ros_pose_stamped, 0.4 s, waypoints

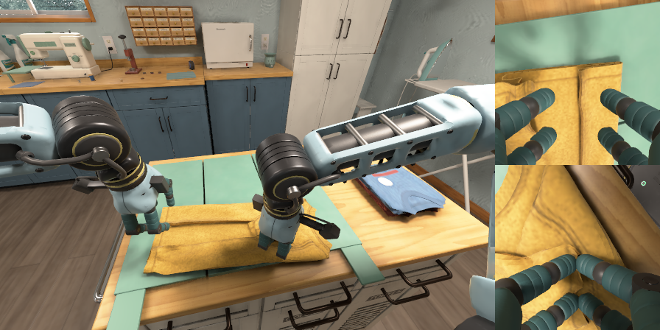R 341 -163 882, 13 -14 -98, -67 72 -19, 0, tips 18 -8 130, 19 6 129, -19 8 129, -19 -6 130. L 442 69 931, 24 -7 -97, 93 -25 25, 35, tips 18 26 131, 19 -26 131, -19 -26 131, -19 26 131. Base. Camera 136 -26 1253, 76 -24 -60, -30 -95 0
right_pose: {position: {x: 0.3411, y: -0.1634, z: 0.8821}, orientation: {x: -0.363, y: 0.927, z: -0.091, w: 0.033}}
right_gripper: {position: 0.0000}
right_thumb: {thumb_x: 0.0183, thumb_y: -0.0077, thumb_z: 0.1298}
right_index: {index_x: 0.0186, index_y: 0.0064, index_z: 0.1293}
right_middle: {middle_x: -0.0186, middle_y: 0.0076, middle_z: 0.1295}
right_ring: {ring_x: -0.0186, ring_y: -0.0059, ring_z: 0.1296}
left_pose: {position: {x: 0.4421, y: 0.0692, z: 0.9307}, orientation: {x: 0.788, y: 0.603, z: 0.076, w: 0.103}}
left_gripper: {position: 0.0353}
left_thumb: {thumb_x: 0.0184, thumb_y: 0.0257, thumb_z: 0.1312}
left_index: {index_x: 0.0186, index_y: -0.0258, index_z: 0.1310}
left_middle: {middle_x: -0.0186, middle_y: -0.0259, middle_z: 0.1311}
left_ring: {ring_x: -0.0186, ring_y: 0.0258, ring_z: 0.1312}
base: {forward: 0.0000, left: 0.0000, turn_left: 0.000}

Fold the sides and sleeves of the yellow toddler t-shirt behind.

right_pose: {position: {x: 0.3390, y: -0.1621, z: 0.8785}, orientation: {x: -0.309, y: 0.945, z: -0.099, w: 0.032}}
right_thumb: {thumb_x: 0.0184, thumb_y: -0.0002, thumb_z: 0.1258}
right_index: {index_x: 0.0186, index_y: -0.0053, index_z: 0.1233}
right_middle: {middle_x: -0.0186, middle_y: -0.0047, middle_z: 0.1235}
right_ring: {ring_x: -0.0186, ring_y: 0.0066, ring_z: 0.1235}
left_pose: {position: {x: 0.4419, y: 0.0691, z: 0.9307}, orientation: {x: 0.788, y: 0.603, z: 0.076, w: 0.103}}
left_gripper: {position: 0.0358}
left_thumb: {thumb_x: 0.0184, thumb_y: 0.0259, thumb_z: 0.1312}
left_index: {index_x: 0.0186, index_y: -0.0261, index_z: 0.1311}
left_middle: {middle_x: -0.0186, middle_y: -0.0260, middle_z: 0.1311}
base: {forward: 0.0000, left: 0.0001, turn_left: 0.000}
